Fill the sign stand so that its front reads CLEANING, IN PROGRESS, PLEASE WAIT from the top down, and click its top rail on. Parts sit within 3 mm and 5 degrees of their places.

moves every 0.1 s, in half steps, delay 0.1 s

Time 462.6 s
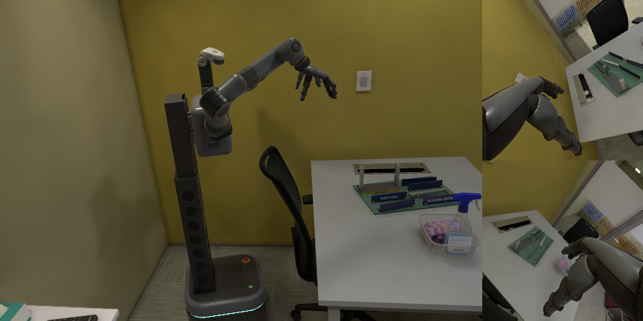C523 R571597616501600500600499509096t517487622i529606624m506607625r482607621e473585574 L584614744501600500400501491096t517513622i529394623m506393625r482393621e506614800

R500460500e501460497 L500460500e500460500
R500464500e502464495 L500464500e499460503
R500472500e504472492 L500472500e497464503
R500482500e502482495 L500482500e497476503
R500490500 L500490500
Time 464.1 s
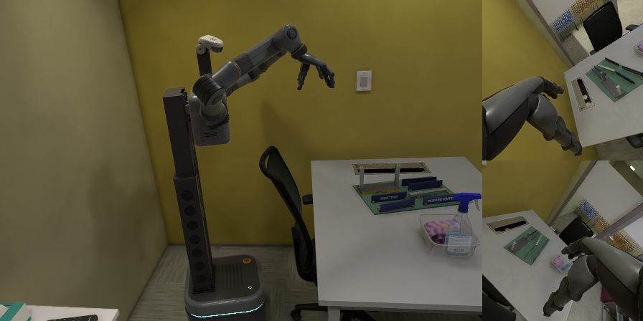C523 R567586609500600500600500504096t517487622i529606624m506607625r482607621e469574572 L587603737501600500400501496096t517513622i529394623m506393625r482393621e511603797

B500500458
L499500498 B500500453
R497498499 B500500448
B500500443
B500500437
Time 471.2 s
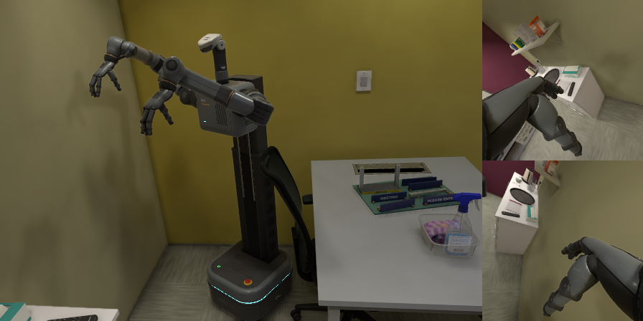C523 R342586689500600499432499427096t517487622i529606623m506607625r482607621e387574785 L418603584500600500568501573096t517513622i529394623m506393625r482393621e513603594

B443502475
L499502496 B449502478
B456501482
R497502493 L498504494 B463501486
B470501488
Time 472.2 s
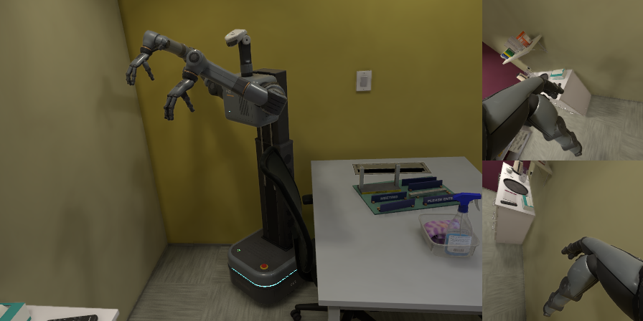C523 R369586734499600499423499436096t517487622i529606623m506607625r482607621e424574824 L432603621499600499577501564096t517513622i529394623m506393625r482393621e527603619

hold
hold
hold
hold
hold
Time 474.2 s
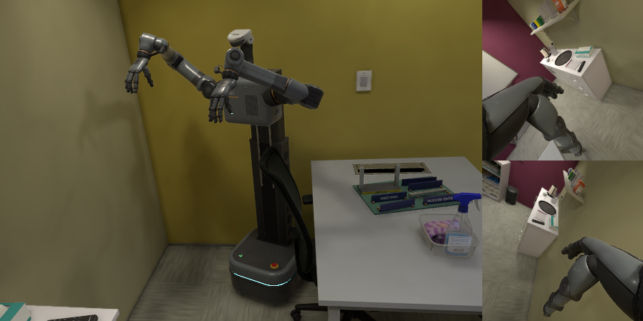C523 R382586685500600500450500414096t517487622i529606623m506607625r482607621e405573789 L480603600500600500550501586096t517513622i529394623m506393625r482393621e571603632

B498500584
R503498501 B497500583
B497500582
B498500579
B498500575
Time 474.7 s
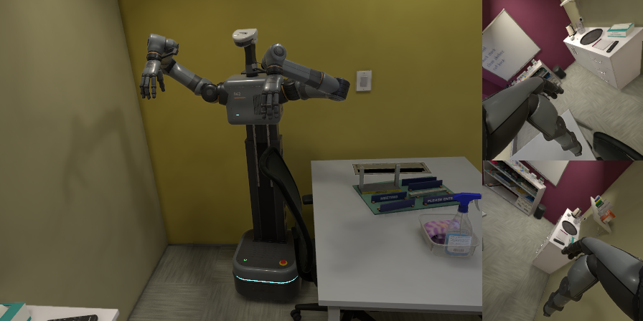C523 R408586649500600500478500402096t517487622i529606623m506607625r482607621e398573756 L526603598500600500522501598096t517513622i529394623m506393625r482393621e603603655

B498500569
R498500501 B498500562
B498500555
L496498501 B498500547
B499500538
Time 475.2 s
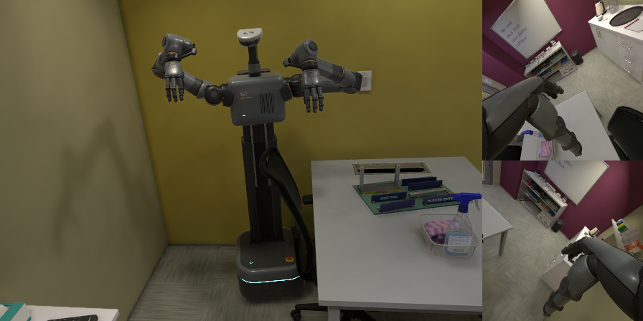C523 R436586627500600500503500400096t517487622i529606623m506607625r482607621e399573727 L563603606500600499497501600096t517513622i529394623m506393625r482393621e624603681

R496500501 B499500529
B499500519
L497500499 B500500509
R496500501 L496500500
hold
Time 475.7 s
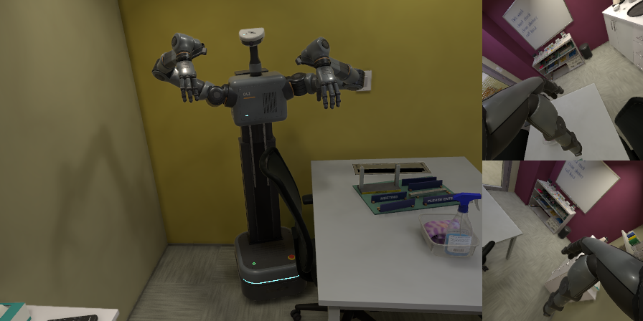C523 R448586620500600499513499401096t517487622i529606623m506607625r482607621e402573716 L577603612500600499487501599096t517513622i529394623m506393625r482393621e630603692

hold
hold
hold
hold
hold
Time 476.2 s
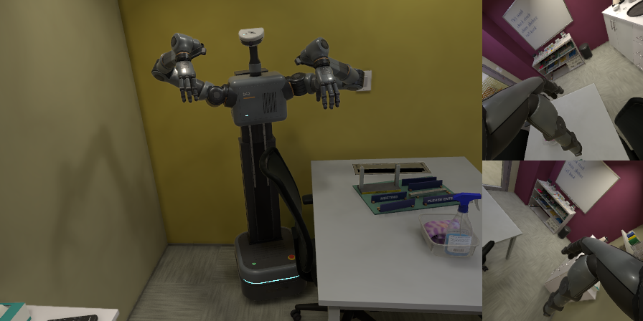C523 R448586620500600499512499401096t517487622i529606623m506607625r482607621e402574717 L576603612500600499488501599096t517513622i529394623m506393625r482393621e629603691

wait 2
R500506500 L500506500
R500514500e500514500 L500514500e500514500
R500522500e503524501 L500522500e500524500
R500530500e503532501 L500530500e499534498
R500538500e500538500 L500538500e500540500
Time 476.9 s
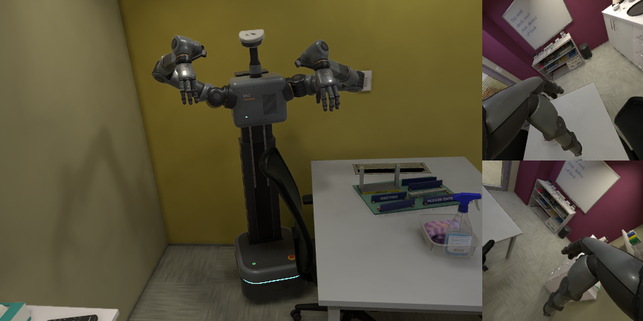C523 R448589620500600499512499401096t517487622i529606623m506607625r482607621e402576716 L576606612500600499488501599096t517513622i529394623m506393625r482393621e629605691

R501546502e497546499 L500546500e501544502
R501552502e495554498 L500552500e503548503
R500552500e495554498 L500552500e503548501
R500548500e497550497 L500550500e501546502
R500544500e500544500 L500544500e500544500
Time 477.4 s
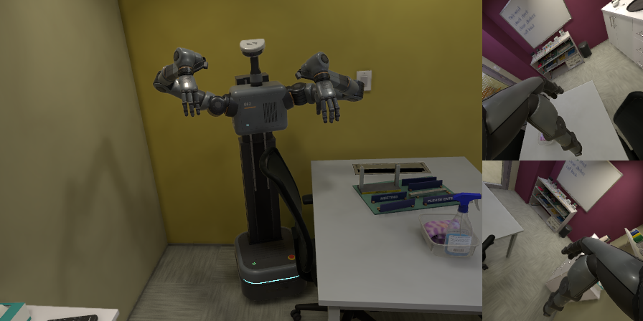C523 R448601620500600499512499401096t517487622i529606623m506607625r482607621e401589716 L576619611500600499488501599096t517513622i529394623m506393625r482393621e630617692

R500544500e498544501 L501544502e500546500
R500542500e500542500 L501540502e500542500
R501542502e500542500 L500542500e500542500
R498540501e501540502 L500540500e500540500
R500538500e501538502 L500540500e500540500
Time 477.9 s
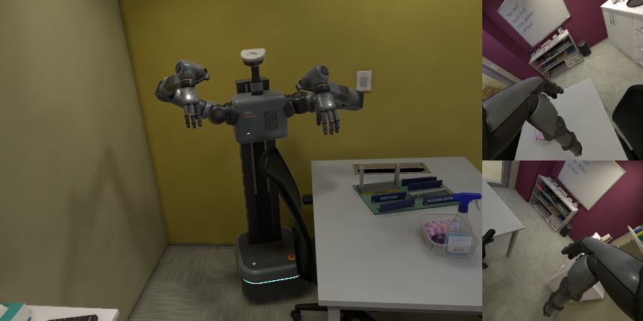C523 R448613620500600499512499401096t517487622i529606623m506607625r482607621e400601716 L576631612500600499488501599096t517513622i529394623m506393625r482393621e630629692

R500538500e502538499 L500536500e500538500
R501542502e500542500 L500540500e500542500
R500542500e500542500 L500542500e500542500
R500542500e499544498 L500544500e500544500
R500540500e500542500 L500540500e500542500
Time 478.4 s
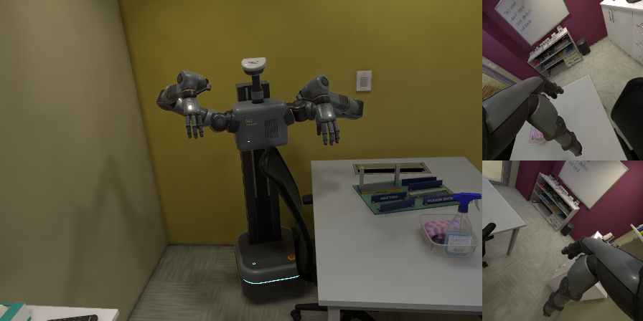C523 R448624620500600499512499401096t517487622i529606623m506607625r482607621e401612716 L576642611500600499488501599096t517513622i529394623m506393625r482393621e630640692

R500542500e500542500 L500542500e500542500
R500538500e501538502 L501538502e500540500
R501540502e500540500 L501540502e500540500
R501540502e500542500 L500540500e500540500
R500542500e500542500 L500542500e500542500
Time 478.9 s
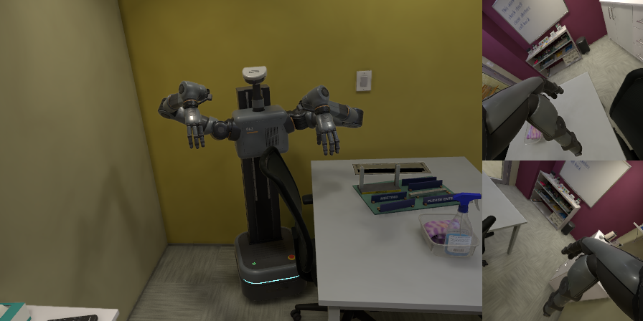C523 R448635620500600499512499401096t517487622i529606623m506607625r482607621e400623716 L576653612500600499488501599096t517513622i529394623m506393625r482393621e630651692

R498540501e501538502 L500540500e500540500
R500540500e500540500 L500540500e500540500
R500540500e500540500 L500540500e500540500
R500538500e502538499 L500538500e499540498
R500538500e500540500 L500538500e500540500
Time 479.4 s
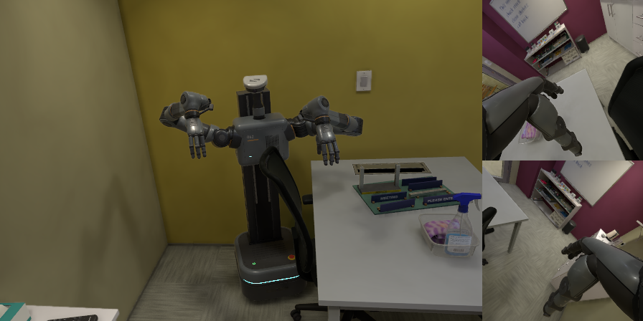C523 R448646620500600499512499401096t517487622i529606623m506607625r482607621e400634716 L576664612500600499488501599096t517513622i529394623m506393625r482393621e630662692

R500540500e500540500 L500538500e500540500
R500536500e503536503 L500536500e499538498
R500528500e508526505 L500528500e497536497
R501518502e506518504 L501520502e497526497
R501510502e503510501 L501510502
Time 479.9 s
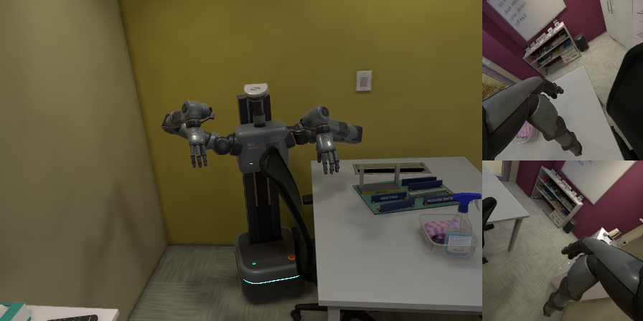C523 R448656620500600499512499401096t517487622i529606623m506607625r482607621e401643716 L576673611500600499488501599096t517513622i529394623m506393625r482393621e630672692

hold
hold
hold
hold
R500500500 L513504506t500495501i499505501m500506500r501506500
L528508513t500489502i499511501m500511500r501511500
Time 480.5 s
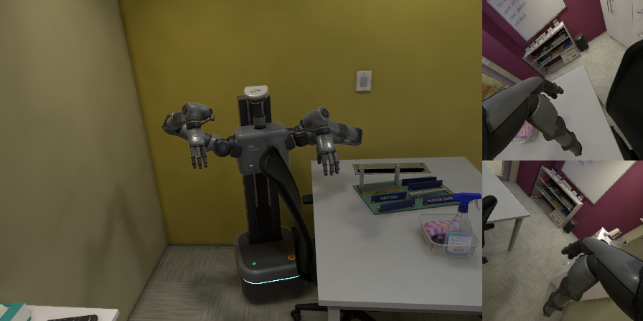C523 R448657620500600500512500401096t517487622i529606623m506607625r482607621e402645717 L576674612500600499488501599096t517513622i529394623m506393625r482393621e629674691

L553514523500502500500i499511501m500512500r501512500
L576520532t500488500i499512500m500512500r501512500
L591524539500502500500t500489500i499512500m500512500r501512500
L598526540500504500500t500490500i499512500m500512500r501512500e542492608
L599528542t500488500i499512500m500512500r501512500e532478614
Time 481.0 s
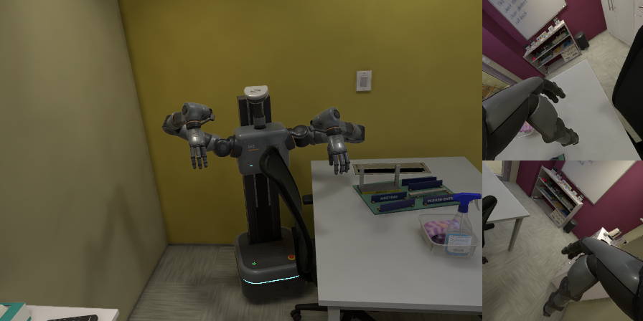C523 R448657620500600500512500401096t517487622i529606623m506607625r482607621e402645717 L592679618500600499489501599071t517497624i527411625m506409625r484410621e638676706

L597528543t500488500i499512500m500512500r501512500e518460617
L594528540502502499500t500490500i499512500m500512500r501512500e503440616
L588526536t500491500i499512500m500512500r501512500
L586528536500504500500t500491500m500512500r501511500e453380603
L591530539t500490500i499506500m500505500r500505500e441390584
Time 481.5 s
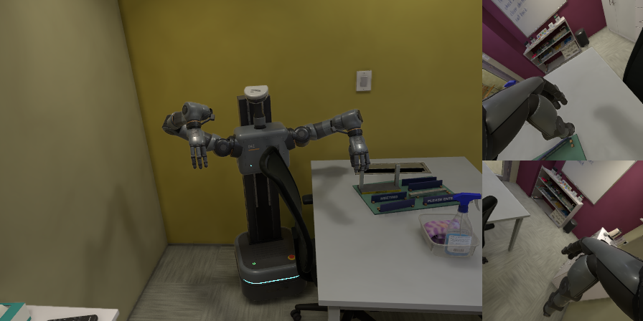C523 R448657620500600500512499401096t517487622i529606623m506607625r482607621e402645716 L618686628500600500492500600037t517482624i526429625m506428625r485428621e641662737

L599528542t500496500i500502500m500501500r500504500
L599534542500500500500t500490498i499509498m500504499
L600534540500502500500t500498500i500502500m500502500
L598536540t500494498i500504499m500502499
L596536541502502499500t500502501i500497501m500500501
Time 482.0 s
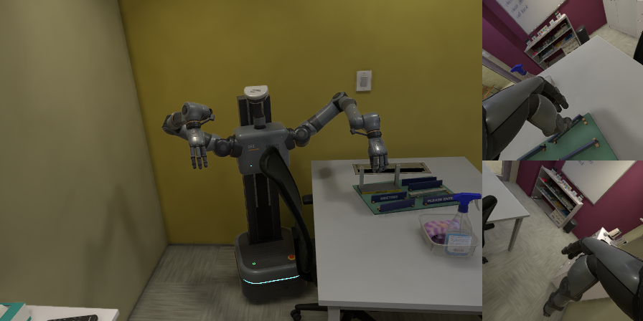C523 R448657620500600499512499401096t517487622i529606623m506607625r482607621e402645717 L643695639500600499494501600016t517470623i525439624m506436624r486435621e630645752

L594534542502504499500t500500501
L596536541500504500500
L596536539
L596536539502502499500
L594534540502504499500
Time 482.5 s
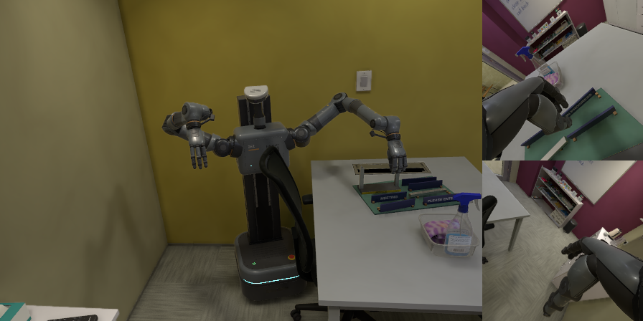C523 R448657620500600499512499401096t517487622i529606623m506607625r482607621e402645717 L669704649499600499496501600018t517471624i525436625m506436625r486436621e631647754

L594536540
L594540540499502498500
L591546539
L589552537501502497500
L583552535502504499500
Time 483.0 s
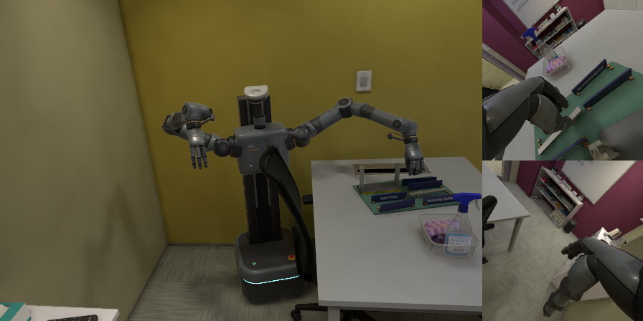C523 R448657620500600499512499401096t517487622i529606623m506607625r482607621e402645717 L694715660499600499499501600018t517471624i525436625m506436625r486436621e637654748

L578550533
L563540526
L541526519499500498500
L521512509
hold
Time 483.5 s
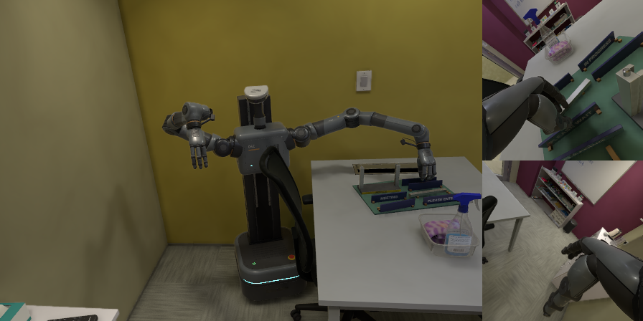C523 R448657620500600499512499401096t517487622i529606623m506607625r482607621e402645717 L712726667499600499501501600018t517471624i525436625m506436625r486436621e642665738

hold
hold
L501504502
L501512502
L499524503
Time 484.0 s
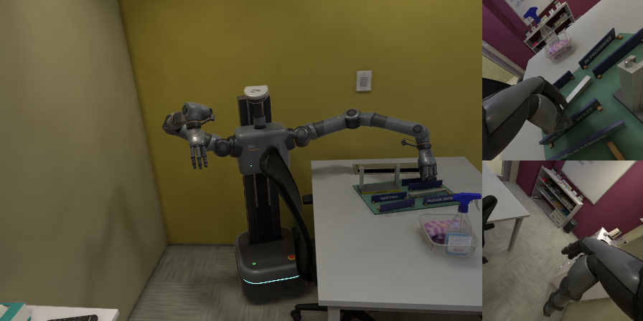C523 R448657620500600499512499401096t517487622i529606623m506607625r482607621e402645717 L713728668500600499501501600018t517471624i525436625m506436625r486436621e642666737

L497530503
L498532501
L499528503t500495500i500504500m500504500r500503500
L500518500t500493500i499506500m500506500r500505500
L500510500m500507499r500505500
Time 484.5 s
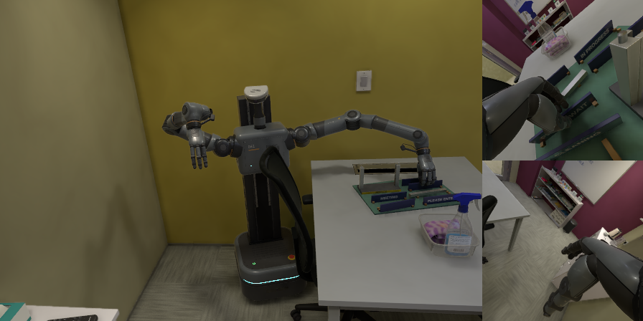C523 R448657620500600499512499401096t517487622i529606623m506607625r482607621e402645717 L712735668500600499501501600015t517469624i525438625m506438625r486437621e642667737

Lt500493499i499506499m500507499r500506500
Lt500494499i499506499m500506499r500506500
Lt500496500i499506500m500505500r501506500
Lt501492498i500504499m500501499r501506500
Lt503477491i499511495m500505497
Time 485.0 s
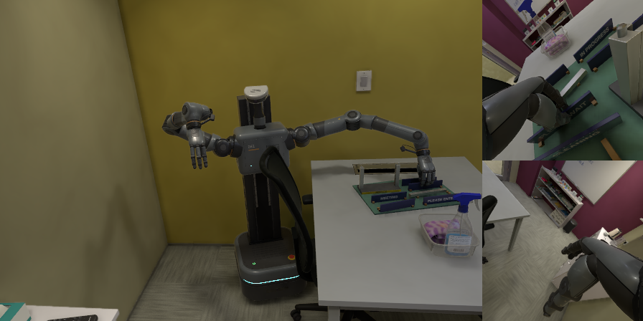C523 R448657620500600499512499401096t517487622i529606623m506607625r482607621e402645717 L712736668500600499501501600003t517464625i524444625m506445625r487446621e643668736

Lt505465482i499517491m500508495
L500496500t505463479i498520489m500510494r501507497
L500488500t505463479i498522489m500512494r501509496
L500472500t506464480
L500456500i498522490
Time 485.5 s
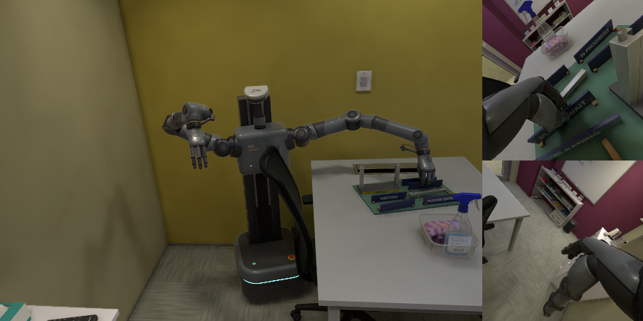C523 R448657620500600499512499401096t517487622i529606623m506607625r482607621e402645717 L713734668500600499501501600000t517461623i524444624m506445624r487446622e642668737

L500442500
L500438500
L500450500
L500468500
L500484500
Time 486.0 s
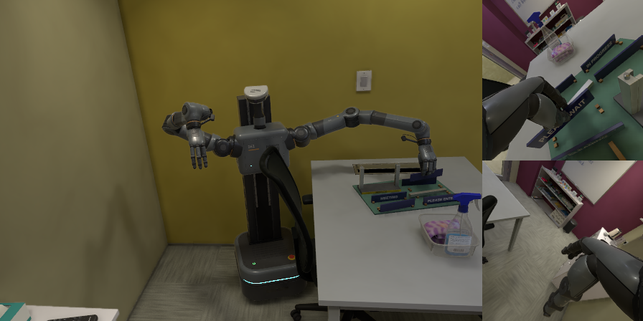C523 R448657620500600499512499401096t517487622i529606623m506607625r482607621e402645717 L712721668500600499501501600000t517461623i524444625m506446624r487449621e642664738

hold
hold
hold
L490490502500498500500
L480476503500492500500
L465450509502486499500
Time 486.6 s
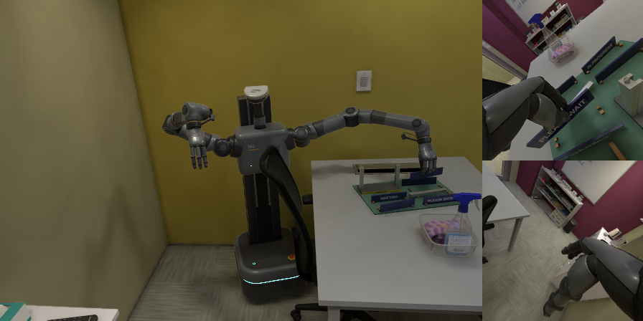C523 R448657620500600500512500401096t517487622i529606623m506607625r482607621e402645717 L712719668500600499500501600000t517461623i524444625m506446624r487449621e641663739

L447432513501480497500
L437422515501476497500
L430422513500474500500
L422440514502472499500
L418460515502470499500e435444556
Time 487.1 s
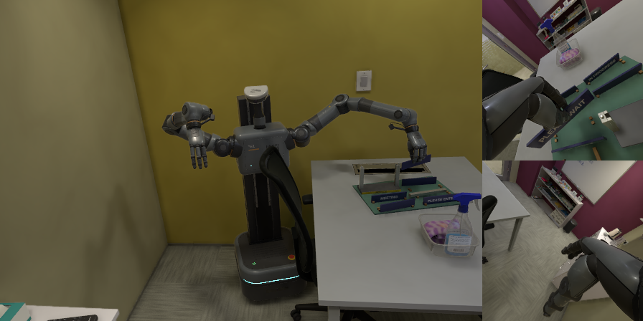C523 R448657620500600500512499401096t517487622i529606623m506607625r482607621e402645717 L698702672501600500481500598000t517461623i524444625m506446624r487449621e631647755

L425482515502472499500e440458546
L437494513500476500500e448466532
L442502511501478502500i498523488m500510495e469494542
L448502511503480501500e494536560
L454504509503484501500e513566563
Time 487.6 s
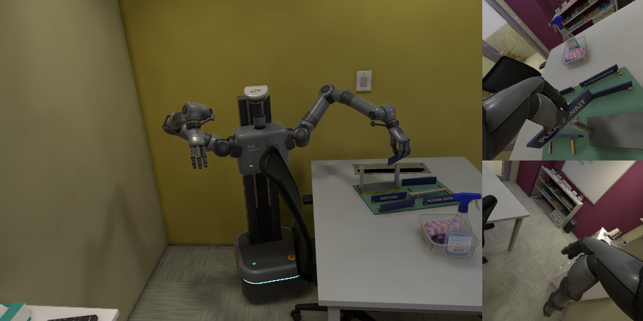C523 R447657620500600500512500401096t517487622i529606623m506607625r482607621e402645717 L680697675502600502458499591000t517461623i524444625m506446624r487449621e616636767

L458502507501484502500e520578554
L460502506500484500500e525590544
L463500505502482499500e532606533
L467500502502476499500e533604515
L472498500501466497500e522564502
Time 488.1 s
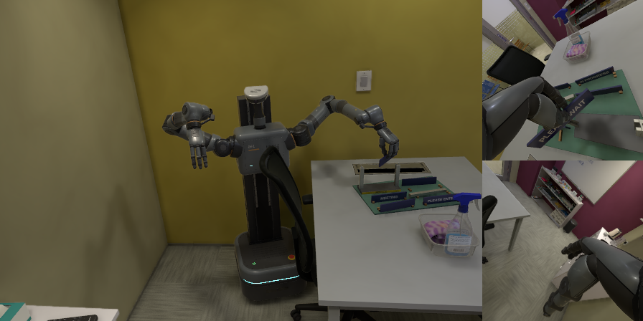C523 R448657620500600500512500401096t517487622i529606623m506607625r482607621e402645717 L668698678502600503444498583000t517461623i524444625m506446624r487449621e621658781

L485498501499452498500e511516494
L496498501499438498500e509482484
L500498500499422498500
L499500498499410496500
L499500498500406494500t504464481
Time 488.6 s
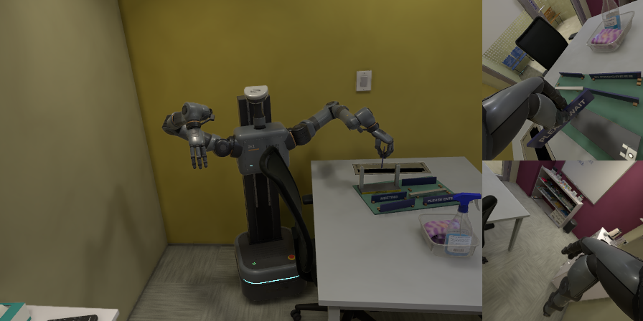C523 R447657620500600499512499401096t517487622i529606623m506607625r482607621e402645717 L665697679501600504411499546000t517461623i524444625m506446624r487449621e626663778

L502498499500404496500
L502498499499404496500
L499500498499412496500
L499500498501438497500
L500500500502460499500
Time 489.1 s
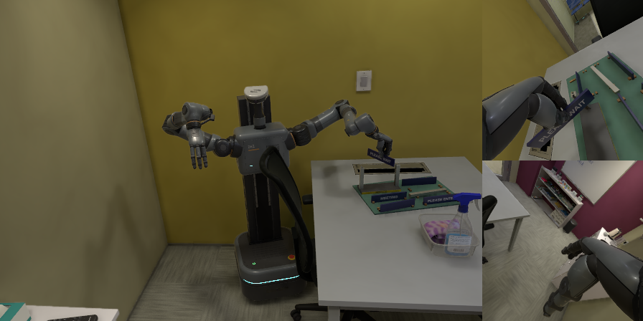C523 R448657620500600499512499401096t517487622i529606623m506607625r482607621e402645717 L665697678502600503407503463000t517461623i524444625m506446624r487449621e635658759

L501500502500470500500e502484476
L501498502499472498500e494470479
L500500500499474498500e492468478
L499500498500474500500e490470478
L500500500500472500500e489470476
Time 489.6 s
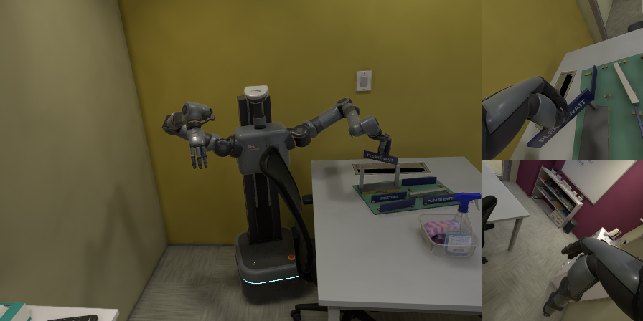C523 R448657620500600499512499401096t517487622i529606623m506607625r482607621e402645717 L665697679502600504423504436000t517461623i524444625m506446624r487449621e636653751

L500500500499470498500e486470475
L500498500499468498500e486470473
L498500501499468498500e485474471
L500498500499468498500e485476471
L500500500500466500500e485478471
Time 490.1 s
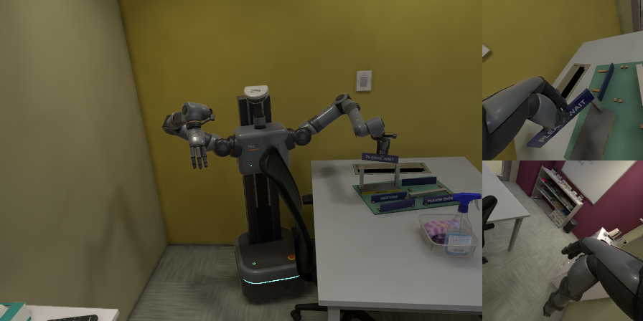C523 R448657620500600499512499401096t517487622i529606623m506607625r482607621e402645717 L665697679502600504444504417000t517461623i524444625m506446624r487449621e632645744

L501500502500460500500e482474464
L501500502499448498500e470464454
L499498498499458498500e469468458
L499498498499480498500
L500500500
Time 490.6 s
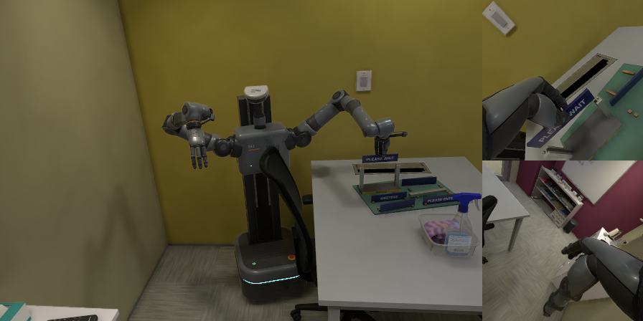C523 R448657620500600499512499401096t517487622i529606623m506607625r482607621e402645717 L665697678501600504479504402000t517461623i524444625m506446624r487449621e626638734

hold
hold
hold
L500506500500500506500e498498494
L503512501500498511500e496498489
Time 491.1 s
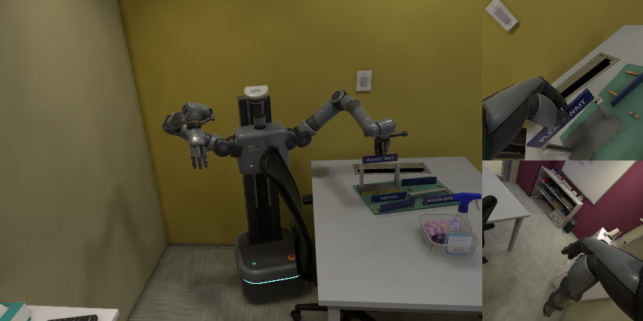C523 R448657620500600499512499401096t517487622i529606623m506607625r482607621e402645717 L665697678502600504481504402000t517461623i524444625m506446624r487449621e626638734

L503514501501498508500e495498487
L502512499e494496489
L500512500501500502500e497498493
L501512502
L503512501
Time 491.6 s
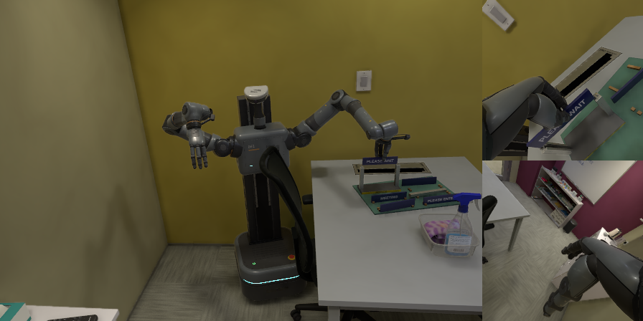C523 R448657620500600499512499401096t517487622i529606623m506607625r482607621e402645717 L665701678496600504482503402000t517461623i524444625m506446624r487449621e625637731

L504512500
L504512499
L500514500499500498500
L498516501499500496500
L496522501500500494500
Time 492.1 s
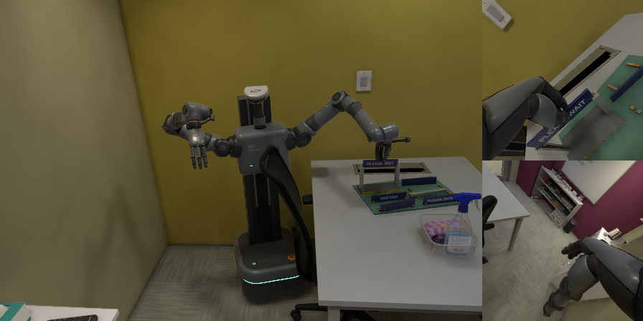C523 R448657620500600499512499401096t517487622i529606623m506607625r482607621e402645717 L666705678496600504482503402000t517461623i524444625m506446624r487449621e625638730

L496542500500500494500
L497566499500500494500
L498582501
L500586500
L500576500
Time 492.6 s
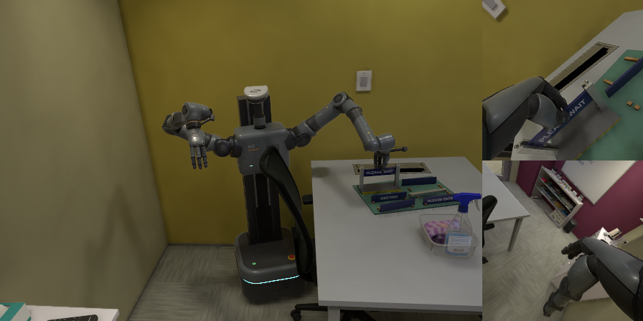C523 R448657620500600499512499401096t517487622i529606623m506607625r482607621e402645717 L665718678501600504482504402000t517461623i524444625m506446624r487449621e627641729

L500562500
L500538500
L500518500t503472487i499518492m500507497r500505498
L500506500t501490497i500506498m500502499r500502499
Lt500501500i500499500m500499500r500499500
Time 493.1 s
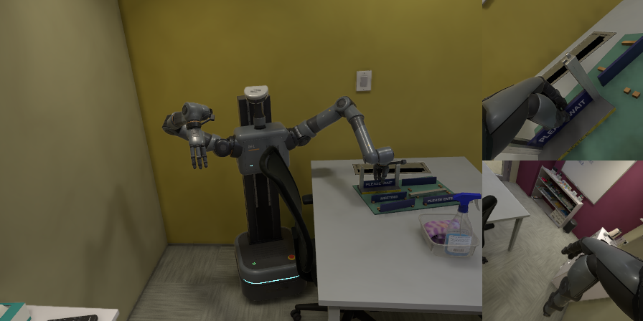C523 R448657620500600499512499401096t517487622i529606623m506607625r482607621e402645717 L665733678501600504482504402000t517461623i524444625m506446624r487449621e629645724

Lt500501500i500499500m500499500
Lt500501500i500498500m500498500r500498500
Lt500502500i500498500m500498500r500497500
Lt500506500i501495500m500494500r499493500
Lt499507499i501494499m500494500r499492499
